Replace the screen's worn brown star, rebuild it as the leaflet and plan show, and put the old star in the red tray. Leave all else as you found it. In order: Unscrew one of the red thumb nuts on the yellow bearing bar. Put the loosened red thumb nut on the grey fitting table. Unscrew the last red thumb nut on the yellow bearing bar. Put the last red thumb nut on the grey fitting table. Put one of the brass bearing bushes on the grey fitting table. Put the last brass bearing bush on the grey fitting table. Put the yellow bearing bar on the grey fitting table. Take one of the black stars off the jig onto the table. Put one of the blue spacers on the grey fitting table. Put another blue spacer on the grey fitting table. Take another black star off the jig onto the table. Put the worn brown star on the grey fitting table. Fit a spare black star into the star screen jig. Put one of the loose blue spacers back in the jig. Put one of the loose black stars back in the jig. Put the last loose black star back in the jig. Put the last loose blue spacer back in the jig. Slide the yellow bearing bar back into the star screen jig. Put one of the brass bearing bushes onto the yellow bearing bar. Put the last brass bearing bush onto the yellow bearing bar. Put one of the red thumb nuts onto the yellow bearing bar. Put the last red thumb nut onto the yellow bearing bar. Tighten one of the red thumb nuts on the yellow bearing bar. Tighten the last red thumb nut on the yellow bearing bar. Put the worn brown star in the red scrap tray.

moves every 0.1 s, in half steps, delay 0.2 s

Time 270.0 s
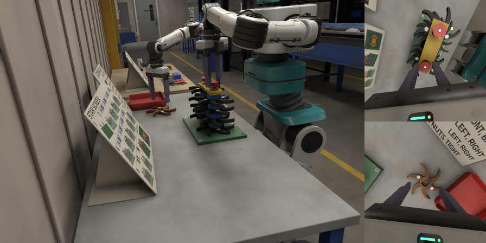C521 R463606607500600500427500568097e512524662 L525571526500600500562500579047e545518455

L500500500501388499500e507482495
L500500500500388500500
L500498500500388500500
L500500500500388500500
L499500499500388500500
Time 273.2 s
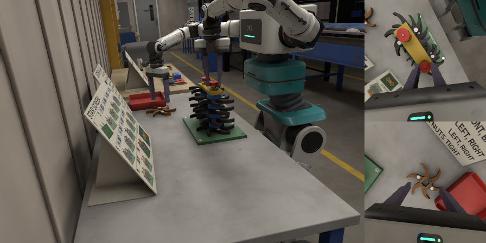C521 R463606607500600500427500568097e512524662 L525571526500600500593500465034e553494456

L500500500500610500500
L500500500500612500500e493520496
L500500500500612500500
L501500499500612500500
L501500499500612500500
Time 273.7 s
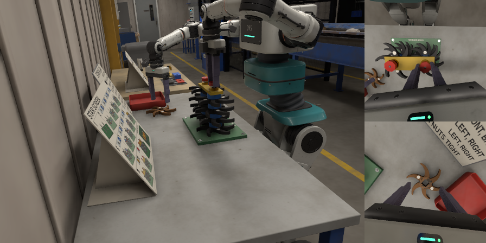C521 R463606607500600500427500568097e512524662 L525571526500600500516500401034e550500455

L501500499500612500500e496514499
L501500499500612500500
L501500499500612500500
L501500499500612500500
L501500499500612500500
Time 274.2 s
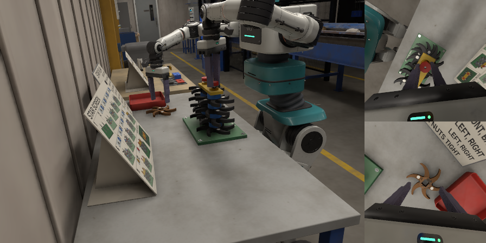C521 R463606607500600500427500568097e512524662 L525571526500600500422500438034e549506455

L501500499500612500500e497514497
L501500499500612500500
L500500497500612500500
L500500497500612500500
L500500497500612500500e499512499
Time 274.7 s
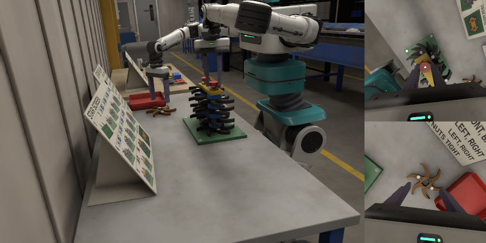C521 R463606607500600500427500568097e512524662 L525571526500600500407500538034e547511455

R500500500 L500500497500612500500
L499500499500612500500
L499500499500612500500
L499500499500612500500e499510499
L499500499500612500500
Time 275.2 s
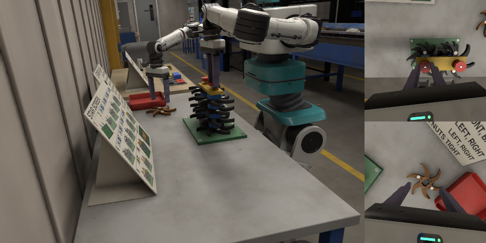C521 R463606607500600500427500568097e512524662 L525571526500600500487500599034e546515455

L500500500501612499500
L500500500500612500500
L500500500500606500515
L500500500501566499513
hold
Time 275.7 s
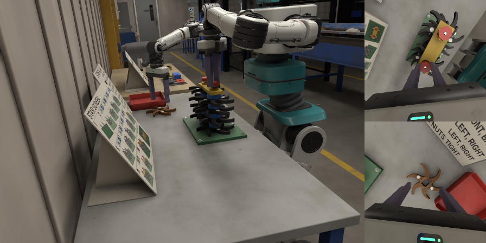C521 R463606607500600500427500568097e512524662 L525571526500600500583500556034e545519455

L500500500500504500500
hold
hold
L500500500500492500500
L500500500500452500500e504488496
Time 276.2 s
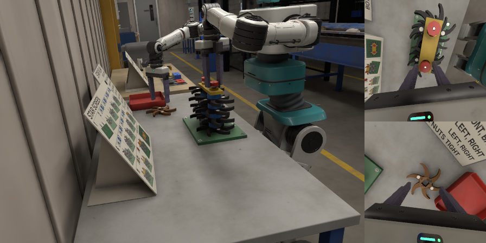C521 R463606607500600500427500568097e512524662 L525571526499600500585500553047e545520455

L500500500501410499500
L500500500501392499500
L500500500500388500500
L500500500500388500500e504482498
L500500500500388500500
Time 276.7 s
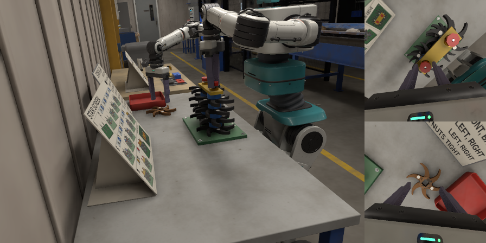C521 R463606607500600500427500568097e512524662 L525571526500600500524500597047e546517455

L500500500500388500500
L500500500501388499500
L500500500501388499500e507480498
L500500500500388500500
L500498500500388500500
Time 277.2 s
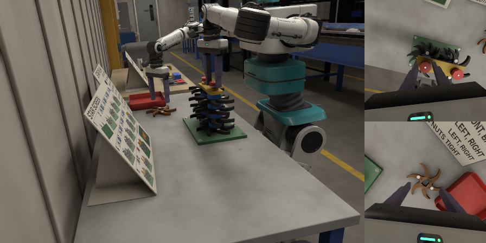C521 R463606607500600500427500568097e512524662 L525571526500600500427500569047e547512454

L500500500500388500500
L500500500500388500500
L500500500500388500500e506480500
L500500500500388500500
L500500500500388500500
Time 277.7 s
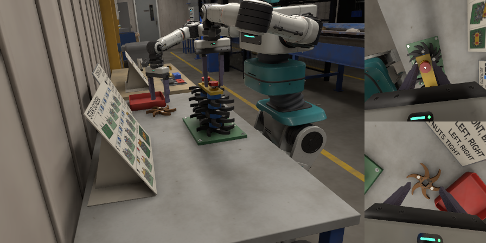C521 R463606607500600500427500568097e512524662 L525571526500600500405500470047e548508454

L500500500500390500500
L500500500500390500500e507478501
L500498500500388500500
L500500500500388500500
L500500500500388500500
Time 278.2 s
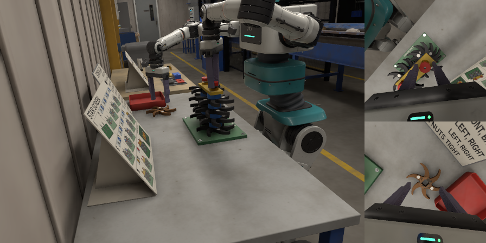C521 R463606607500600500427500568097e512524662 L525571526500600500489500401047e550502455

L500500500500388500500e507474507
L500500500500388500500
L501500501500388500500
L500500500500388500500
L500500500500396500460
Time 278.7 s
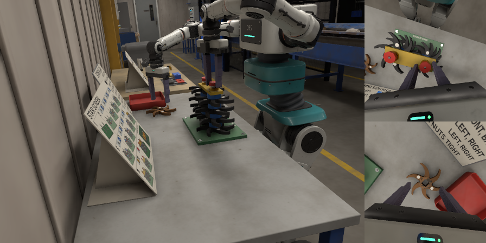C521 R463606607500600500427500568097e512524662 L525571526500600500575500434047e552497456

L500498500500436500460
L500500500500478500460
L500500500500496500461
hold
hold
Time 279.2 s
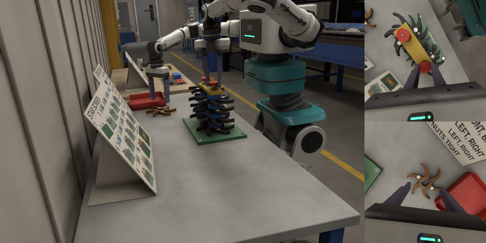C521 R463606607500600500427500568097e512524662 L525571526500600500598500478034e553494456

R500518500500498500500 L500500500500548500500e497506500
R499536499500496500500 L500500500500596500500
R499544499500496500500 L500500500500612500500
R499542499 L500500500500612500500
R501538501 L500500500500612500500e494518497
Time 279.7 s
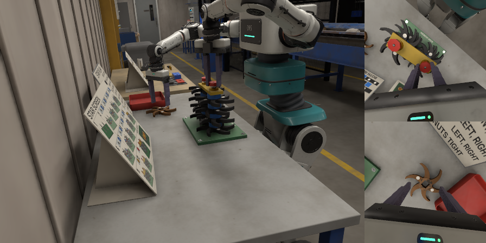C521 R462612607500600500425500566097e511527661 L525571526500600500571500429034e551497456

R500532500 L500500500500612500500
R500528500 L500500500500612500500
R499522499500502500500 L500500500500612500500
R500514500 L500500500500612500500e496514496
L501502499501612501500
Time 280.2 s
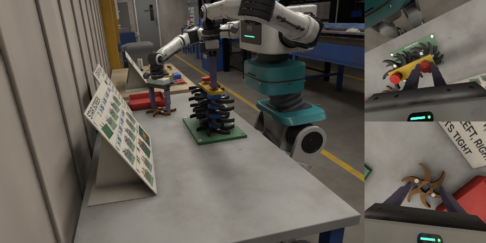C521 R462621607500600500426500567097e511531660 L525571526500600500463500407034e549503455

L501502499501612501500
L501502499500612500500
L500502500500612500500
L500502500500612500500e496514499
L501502499500612500500
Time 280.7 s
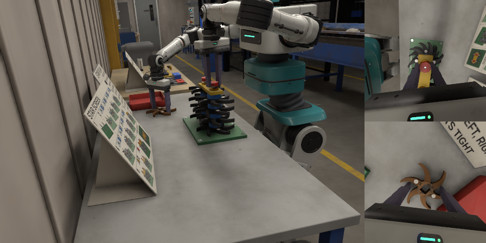C521 R462621607500600500426500567097e511531659 L525571526500600500401500486034e548508454

L501502499500612500500
L501502499500612500500
L500502500500612500500
L500502500500612500500e497512500
L500502500500612500500
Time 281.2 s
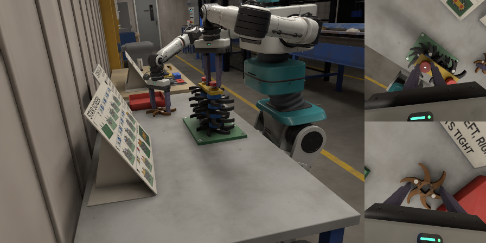C521 R462621607500600500426500567097e511531659 L525571526500600500431500573034e546513455

L500502500500612500500
L500502500500612500500
L500502500500612500500e499510499
L500502500500612500500
L500502500500612500500
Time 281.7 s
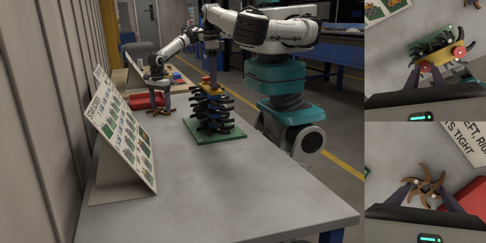C521 R462621607500600500426500567097e511531660 L525571526500600500529500596034e546517455

R500500500500500500460 L500502500501604499514
R500500500500500500460 L500502500500566500513
R500500500500500500460
hold
R500500500500500500460 L500500500
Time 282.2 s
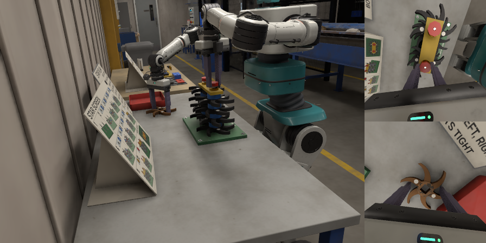C521 R462621607500600500426500567081e511531660 L525572526500600500585500553047e545520455

R500500500500500500490
R500498500500500500490 L500500500500492500500
R500488500500500500490 L500500500500454500500
R500474500 L500500500500412500500e504488496
R500462500 L500500500500392500500
R500456500 L500498500500388500500
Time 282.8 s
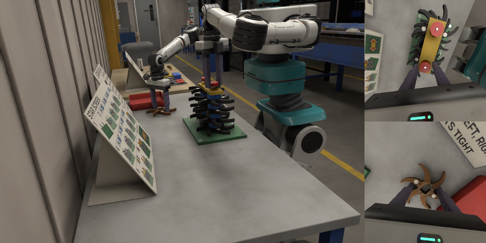C521 R462619607500600500426500567080e511530660 L525572526500600500570500572047e545518455

R500462500 L500500500500388500500e504482498
R500476500 L500500500500388500500
R500488500 L500500500501388501500
L500500500501388501500
L500500500501388499500e507482495
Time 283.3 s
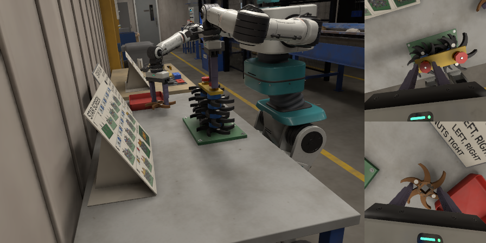C521 R462611607500600500426500567080e511527661 L525572526500600500462500593047e546514455

L500500500501388499500
L500498500500388500500
L500500500500388500500
L500500500500388500500
L500500500500388500500e507478498
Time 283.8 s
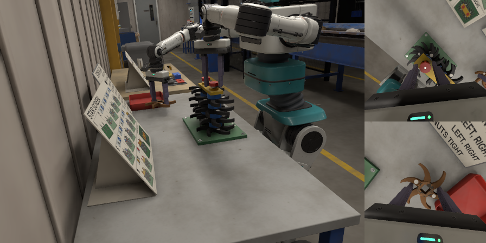C521 R462610607500600500426500567080e511527661 L525572526500600500403500523047e547510454

L500500500500388500500
L500500500500388500500
L500500500500388500500
L500500500500388500500e507478501
L500498500500390500500
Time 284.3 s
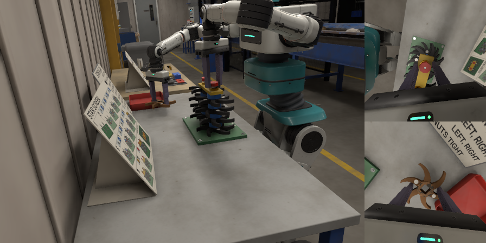C521 R462611607500600500426500567080e511527661 L525572526500600500441500419047e549505455

L501498501500390500500
L500500500500388500500
L500500500500388500500
L500500500500388500500e509474505
L500500500500388500500
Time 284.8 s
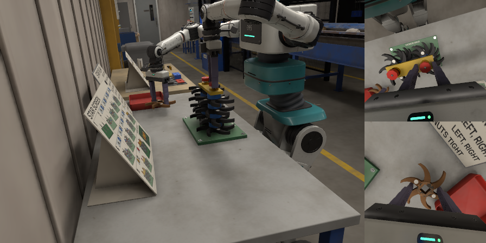C521 R462611607500600500426500567080e511527661 L525571526500600500541500409047e550500455

L501500499500388500500
L500500500500396500460
L500500500500436500460
L500500500500478500460
hold
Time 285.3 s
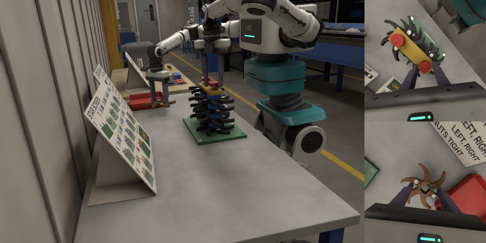C521 R462610607500600500426500567080e511527661 L525572526500600500596501474047e552495456

L500500500499500499460
L500500500499500499490
L500500500500500500490
L500500500500500500490
hold
hold
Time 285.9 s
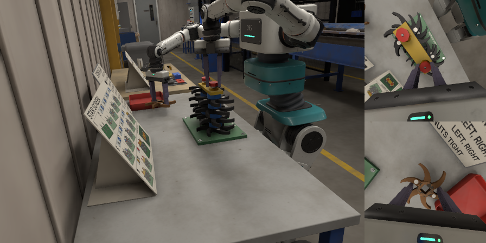C521 R462611607500600500426500567080e511527661 L525572526500600500597500478034e552495456

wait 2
R494482513 L500500500500546500500
R483466531 L500500500500594500500e494514497
R469464556 L500500500500612500500
R460472577 L500500500500612500500
R453480589 L500500500500612500500
R451486591 L500500500500612500500
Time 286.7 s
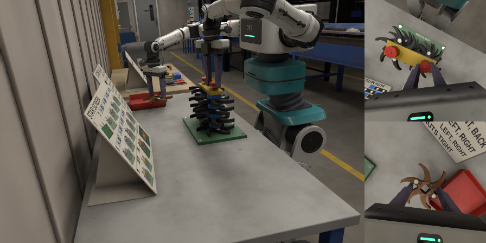C521 R456604618500600500426500567080e514524665 L525572526500600500555500416034e551499455

R451490591 L501500499500612500500
R451494591 L501500499500612500500e497514497
R456496582 L501500499500612500500
R464496570 L501500499500612500500
R472498550 L501500499500612500500
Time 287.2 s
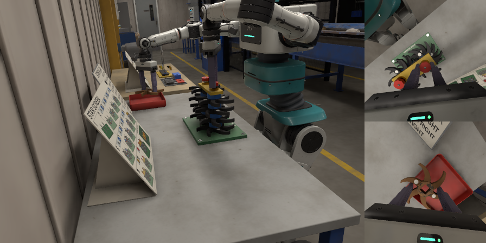C521 R443602643501600499426501567080e514525666 L525572526500600500454500411034e549504455

R482498532 L501500499500612500500
R492498515 L501500499500612500500e498512496
L501500499500612500500
R500500500 L501500499500612500500
L500500497500612500500
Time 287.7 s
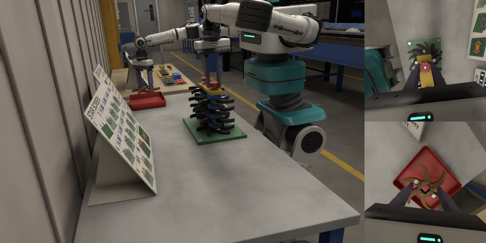C521 R439601651500600500426500567080e513526664 L525572526500600500400500497034e548509454

L500500497500612500500
L500500497500612500500e499512499
Re501492501 L500500497500612500500
L499500499500612500500
L499500499500612500500
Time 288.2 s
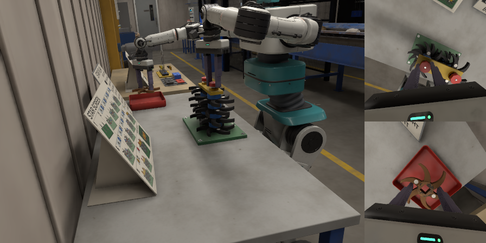C521 R439602651500600500426500567080e513526664 L525572526500600500457500590034e546514455

L499500499500612500500
L499500499500612500500e499510499
L499500499500612500500
L500500500500612500500
L500500500500604500514
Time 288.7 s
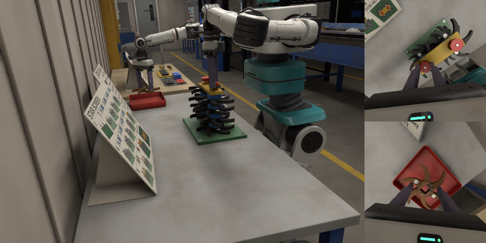C521 R439601651500600500426500567080e512525663 L525572526500600500549500587034e545518455

L500500500501566499513
hold
hold
L500500500500492500500
L500500500500454500500
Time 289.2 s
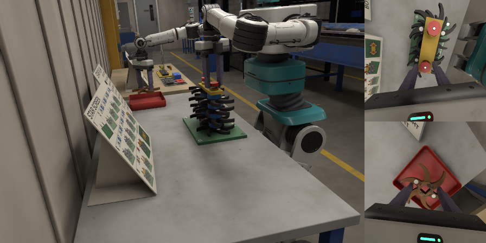C521 R439601650500600500426500567080e512525663 L525572526500600500584500554047e545520455

L500500500500410500500e503484500
L500500500500390500500
L500500500500388500500
L500500500500388500500
L501500499501388499500e507484495
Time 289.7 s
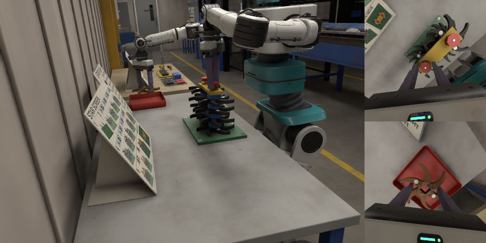C521 R439601651500600500426500567080e512525663 L525572526500600500524500597047e546517455

L500500500501388499500
L500500500500388500500
L501500501500390500500
L501500501500390500500e504480501
L500500500500388500500
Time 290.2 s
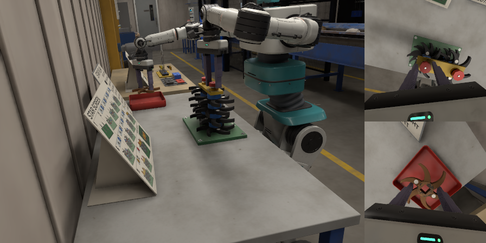C521 R439601651500600500426500567080e513526663 L525572526500600500421500561047e547513454

L500498500500388500500
L500500500500388500500
L500500500500388500500e506480500
L500500500500388500500
L500500500501388501500
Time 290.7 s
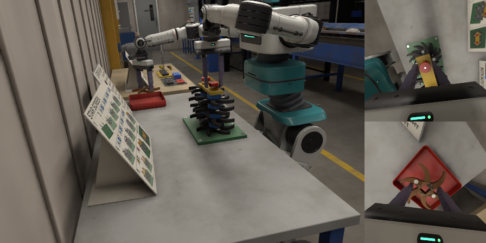C521 R439601650500600500426500567080e513526663 L525572526500600500408500461047e548508455

L500500500501388501500
L501500499500388500500e507478501
L500500500499388499500
L500498500500388500500
L500498500500388500500
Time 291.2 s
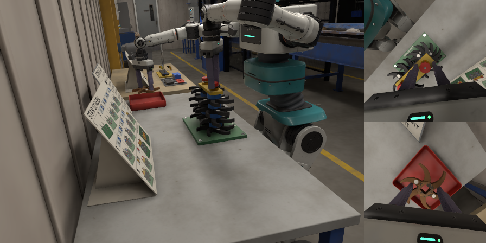C521 R439601651500600500426500567080e513525663 L525572526500600500479500402047e549503455

L500500500500388500500e507476504
L500500500500388500500
L500500500500390500500
L500500500500390500500
L500500500500396500460
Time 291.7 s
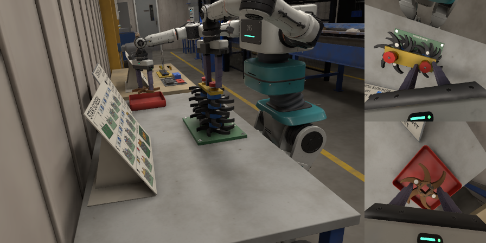C521 R439601651500600500426500567080e513526663 L525572526500600500581500441047e551498455

L500500500500434500460
L500500500500476500460
hold
L500500500500502500460
L500500500500502500490
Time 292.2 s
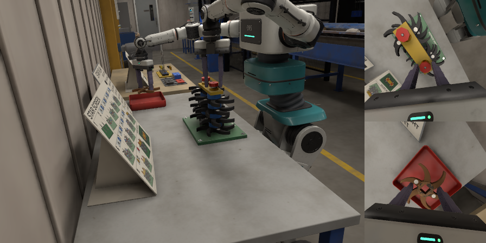C521 R439601650500600500426500567080e513526663 L525572526500600500598500478035e552495456

L500500500500500500490
L500500500500500500490
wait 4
L500500500500548500500e499504499
L500500500500596500500
L500500500500614500500
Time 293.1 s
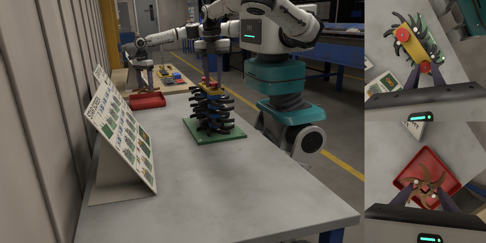C521 R439601651500600500426500567080e513525663 L525572526500600500593500464034e552496456

L500500500500616500500
L500500500500616500500
L500500500500614500500e496516496
L501500499500614500500
L501500499500616500500
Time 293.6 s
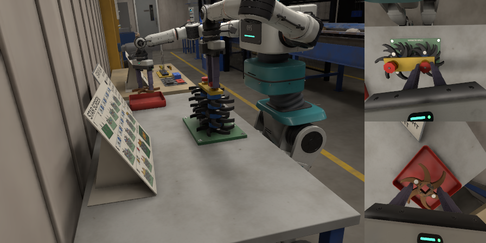C521 R439601651500600500426500567080e513525663 L525572526500600500502500400034e550502455

L501500499500616500500
L501500499500616500500e496516499
L501500499500616500500
L501500499500616500500
L501500499500616500500
